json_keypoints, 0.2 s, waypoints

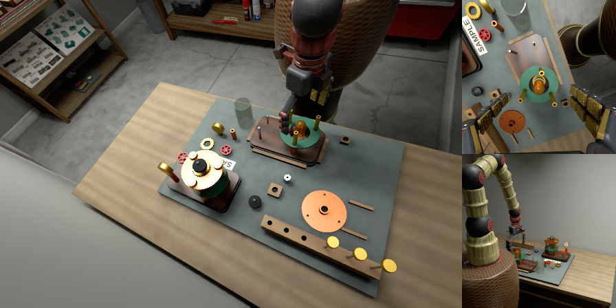R 414 204 167, 0 0 -100, -100 -1 0, 126. Base. Camera 753 421 668, -22 -47 -85, -72 67 -19
{"arm": {"points": [413.5, 204.2, 287.3, 486.7, 205.1, 167.5, 340.9, 203.8, 167.1]}, "base": [0.0, 0.0, 0.000]}

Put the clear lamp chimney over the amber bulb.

{"arm": {"points": [414.4, 204.9, 291.4, 487.0, 205.3, 171.3, 341.3, 204.1, 171.6]}}
